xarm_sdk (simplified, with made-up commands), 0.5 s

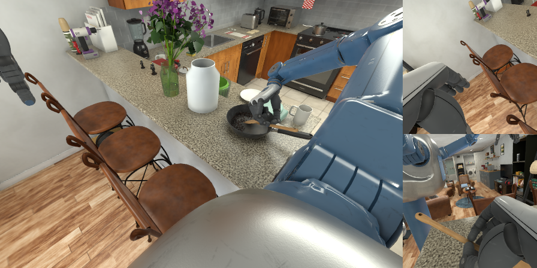R 299 -662 81, -59 44 -68, 42 88 21, 0, tips 26 55 154, 26 80 156, 9 64 89, -14 61 79, -31 59 72. L 695 -35 366, 0 0 -100, -100 0 0, 136, tips 21 15 175, 30 -149 177, 6 -149 178, -18 -150 173, -40 -147 146. Camera 115 -64 571, 51 -52 -69, -71 -70 0
right.set_servo_cartesian([299.5, -661.7, 81.2, 163.1, -44.8, 166.8])
right.set_gripper_position(0)
right.move_thumb(26.0, 54.7, 154.1)
right.move_index(25.9, 80.3, 155.7)
right.move_middle(8.9, 64.1, 88.7)
right.move_ring(-14.3, 61.1, 79.4)
right.move_little(-31.2, 59.3, 72.1)
left.set_servo_cartesian([694.7, -34.7, 365.7, 179.9, 0.1, -90.0])
left.set_gripper_position(850)
left.move_thumb(21.5, 15.5, 175.3)
left.move_index(29.9, -148.5, 176.9)
left.move_middle(5.7, -149.1, 177.9)
left.move_ring(-17.7, -149.8, 172.6)
left.move_little(-39.8, -147.1, 145.8)

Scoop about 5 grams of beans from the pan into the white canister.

right.set_servo_cartesian([353.4, -658.3, 45.0, 165.4, -31.3, 155.7])
right.move_thumb(27.4, 66.9, 148.0)
right.move_index(28.1, 69.3, 149.7)
right.move_middle(8.9, 63.6, 89.4)
right.move_ring(-14.5, 61.5, 78.9)
right.move_little(-30.4, 58.8, 72.6)
left.set_servo_cartesian([694.3, -34.2, 365.8, 179.8, 0.1, -90.0])
